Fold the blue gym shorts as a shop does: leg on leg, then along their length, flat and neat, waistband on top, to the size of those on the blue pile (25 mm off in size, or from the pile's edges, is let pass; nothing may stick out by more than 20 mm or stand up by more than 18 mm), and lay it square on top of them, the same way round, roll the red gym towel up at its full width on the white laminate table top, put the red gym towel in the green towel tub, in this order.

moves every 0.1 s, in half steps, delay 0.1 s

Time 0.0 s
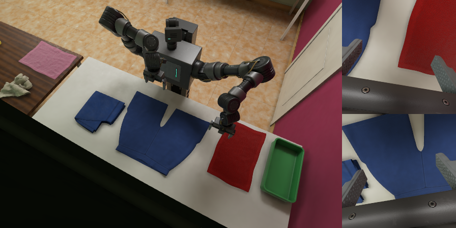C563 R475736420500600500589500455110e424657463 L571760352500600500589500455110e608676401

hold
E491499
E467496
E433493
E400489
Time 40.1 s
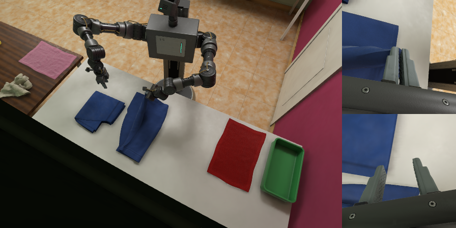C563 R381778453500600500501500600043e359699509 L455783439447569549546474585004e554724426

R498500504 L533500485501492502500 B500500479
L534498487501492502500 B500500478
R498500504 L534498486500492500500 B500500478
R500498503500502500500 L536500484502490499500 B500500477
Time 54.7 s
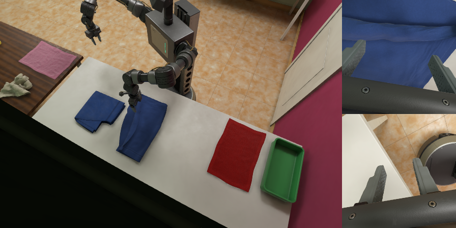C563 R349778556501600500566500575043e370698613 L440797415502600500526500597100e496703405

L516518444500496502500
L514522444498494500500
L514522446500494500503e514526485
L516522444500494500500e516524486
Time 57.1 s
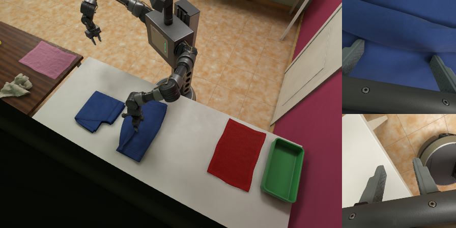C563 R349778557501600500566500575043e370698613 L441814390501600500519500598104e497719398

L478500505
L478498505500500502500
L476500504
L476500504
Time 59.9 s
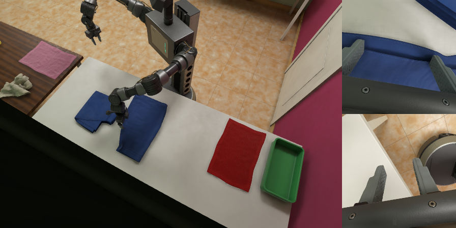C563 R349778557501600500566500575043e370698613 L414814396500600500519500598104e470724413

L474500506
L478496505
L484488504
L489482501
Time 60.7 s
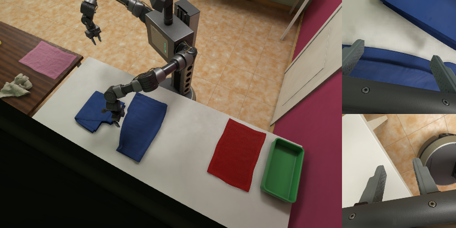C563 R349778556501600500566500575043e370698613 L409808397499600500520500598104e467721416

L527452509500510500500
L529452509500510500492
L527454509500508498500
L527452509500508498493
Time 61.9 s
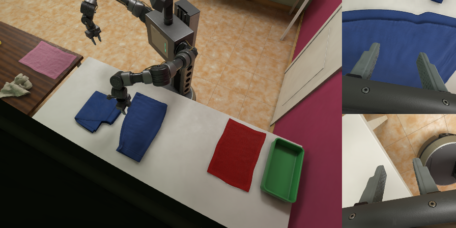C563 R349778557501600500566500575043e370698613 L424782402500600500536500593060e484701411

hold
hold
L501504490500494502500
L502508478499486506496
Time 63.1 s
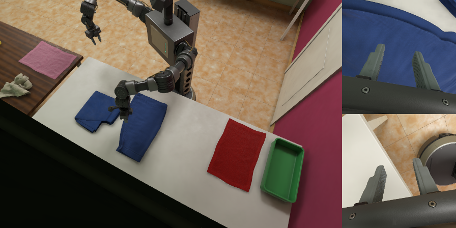C563 R349778556501600500566500575043e370698613 L424788385488599495499505600045e491708404

L501518449497466512500
L499518446497466512495e511516488
L499518446497464512500
L500518444495464511496
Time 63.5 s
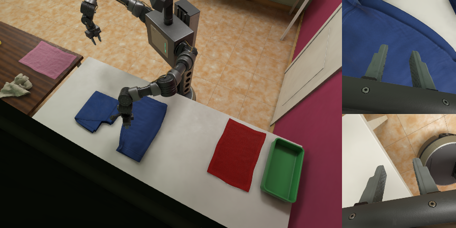C563 R349778556501600500566500575043e370698613 L424792374482598490473505596036e494712402

L502520445497464512500
L500520444497464512496
L500520444497464512500
L499520446495464511496
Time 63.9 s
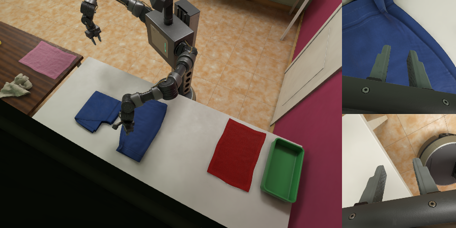C563 R349778556501600500566500575043e370698613 L424796363478596483450504586028e495718400

L501518447495466511500
L501518449497466512496
L501516449498468510500
L500516452498468510497
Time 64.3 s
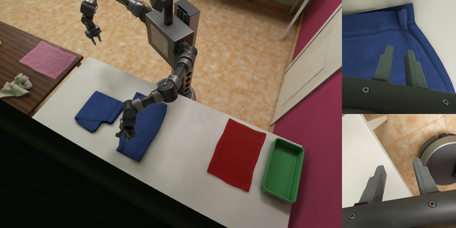C563 R349778556500600500566500575043e370698613 L424800352476594475430501571020e494723399

L499516456498470510500
L500514459498472510500
L502514461496474507500
L501512463496476507495
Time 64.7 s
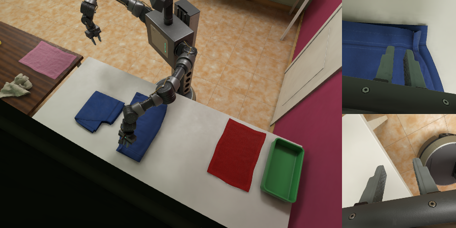C563 R349778556501600500566500575043e370698613 L424802344476592470418498558017e492726399

L500512469498480508500
L499508473499482506500
L500506484
hold
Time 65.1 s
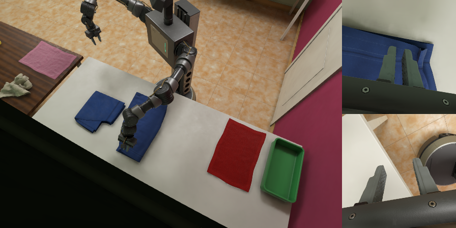C563 R349778556500600500566500575043e370698613 L424805338477591465411495546012e488730400

hold
hold
L501508496
L500516494500498502500
L500524492
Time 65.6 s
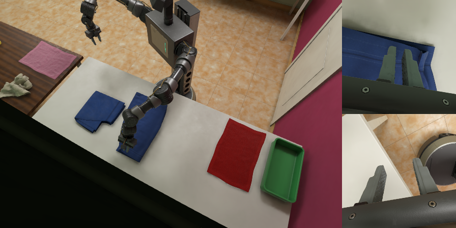C563 R349778557500600500566500575043e370698613 L424806338477591465411495545012e487731400

L500524492
L502522492498500500500
L500520492
L501518496
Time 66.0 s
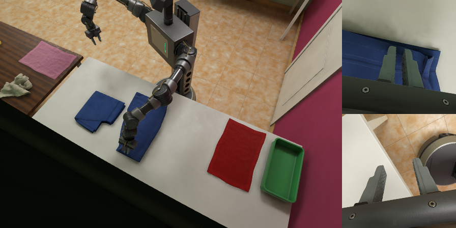C563 R349778556501600500566500575043e370698613 L424811336477590464411495545012e486735401

L500512498
L500508500
L500506500
L500508500
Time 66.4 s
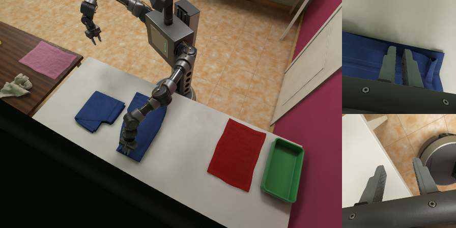C563 R349778556501600500566500575043e370698613 L424813335477590464411495545012e485737401

L500508500
hold
L500502500500500500506
L498502501
L495502503500500500510
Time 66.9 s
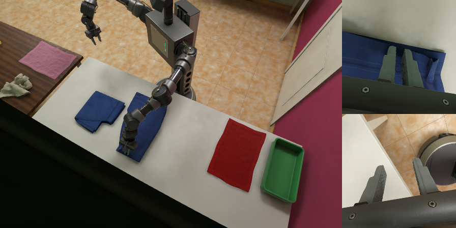C563 R349778557500600500566500575043e370698613 L424814335477590464411495545012e485738401

L495502503
L496502501500500500506
L495502503
L495502503500500500505
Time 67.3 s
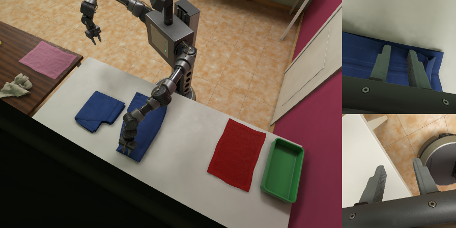C563 R349778557501600500566500575043e370698613 L423814336477590464411495545027e484738402

L495502503
L496502501502500500505
L493502502
L495502503500500500505
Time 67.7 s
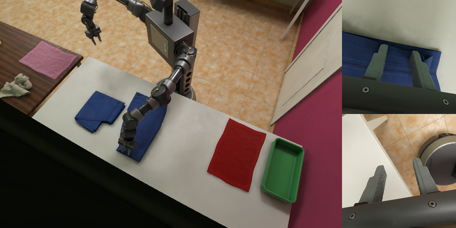C563 R349778557501600500566500575043e370698613 L422814336476590464411495545037e484738402

L493502502
L495502503500500500505
L493502502
L495502503500500500506
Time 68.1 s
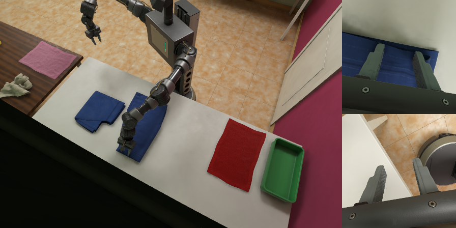C563 R349778557500600500566500575043e370698613 L421814337477590464411495545047e482738403

L493502502
L495502503502500500505
L495502503
L495502503500500500505
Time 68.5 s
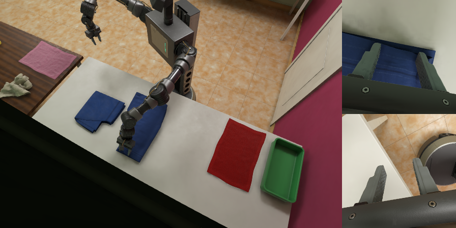C563 R349778557501600500566500575043e370698613 L420814338477590464411495545057e481738403

L493502502
L493502502500500500505
L493502502
L495502503500500500505
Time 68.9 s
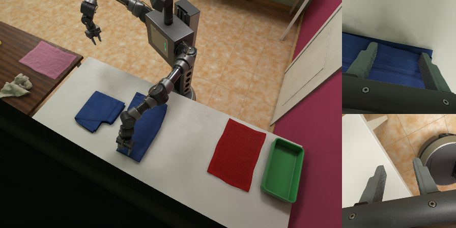C563 R349778557500600500566500575043e370698613 L419814338477590464411495545067e480739404

L495502503
L495502503502500500505
L495502503
L495502503500500500505
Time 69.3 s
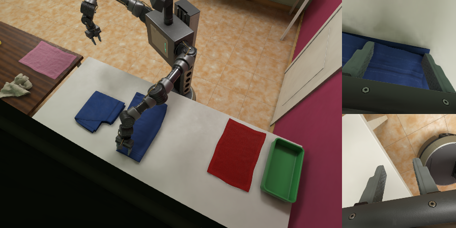C563 R349778557500600500566500575043e370698613 L418814339477590464411495545077e478739405

L493502502
L493502502500500500505
L493502502
L495502503501500502505
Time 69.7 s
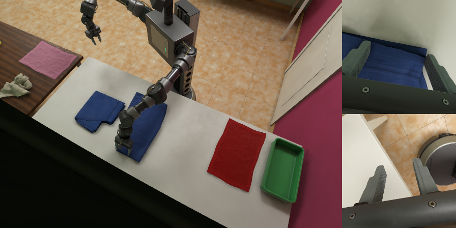C563 R349778557500600500566500575043e370698613 L417814339477590464411495545087e477739406

L495502503
L496502501
L496502501500500500500
hold
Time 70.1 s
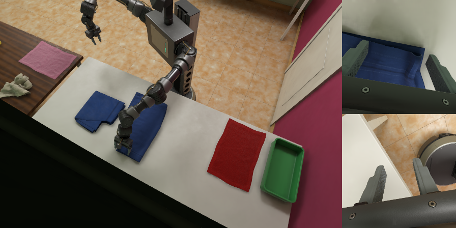C563 R349778557500600500566500575043e370698613 L416814340476590464411494545092e477739406

hold
hold
L500492500
L500484500
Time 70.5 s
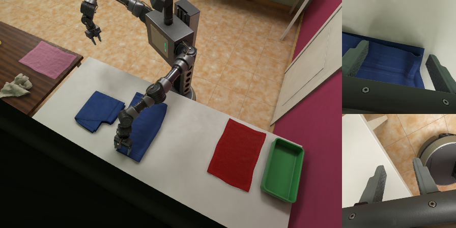C563 R349778557501600500566500575043e370698613 L416813340477590464411495545092e477739406

L500478500
L500476500
L500476500
L502478499
